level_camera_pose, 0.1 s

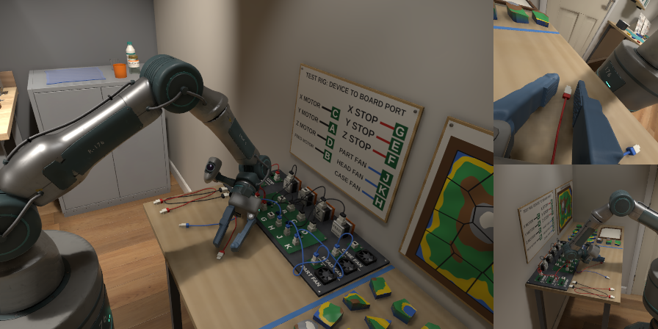R -42 591 638, -36 45 -82, -93 -15 33, 29. Base. Camera 628, 2 49 87, 100 -5 0
R490648410464545418407485533029 B500500500

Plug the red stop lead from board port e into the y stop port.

R490648409464545418407484533018
